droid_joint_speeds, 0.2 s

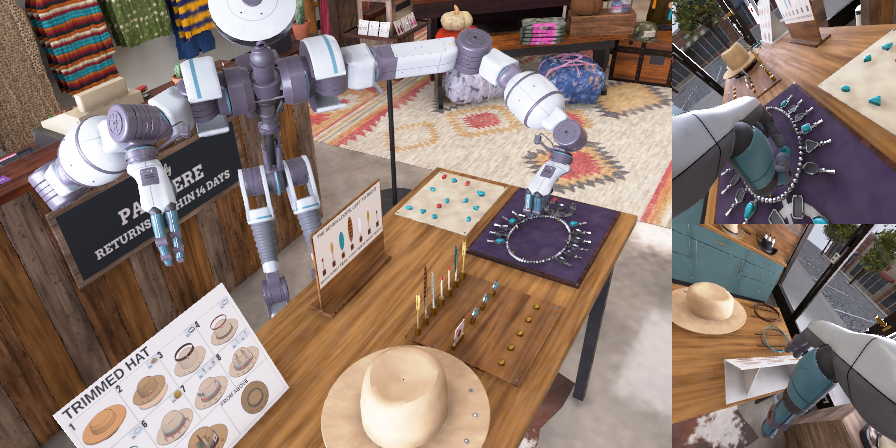R joints 96 59 -46 110 -115 94 -140, 720 -325 389, 0 0 -100, 100 0 0, 119, tips 21 -14 152, 30 130 154, 6 130 155. L joints 94 91 -94 79 137 -62 -90, 522 703 44, 0 -2 -100, -52 86 -2, 2, tips 24 -42 133, 27 -74 136, 9 -55 84. Torso joints 479. Base. Camera 1797 -196 1067, -81 17 -56, 27 96 -10

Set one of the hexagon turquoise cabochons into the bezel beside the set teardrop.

[0.00, 0.00, 0.00, -0.01, 0.00, 0.00, 0.00, 0.00, 0.000, 0.000, 0.000, 0.000, 0.000, 0.000, 0.000, 0.000, 0.000, -0.01, -0.49, 0.14, -0.92, 0.04, -0.26, -0.01, 1.00, 0.000, 0.000, 0.000, 0.000, 0.000, 0.000, 0.000, 0.000, 0.000, 0.000, 0.000, 0.000, 0.00]
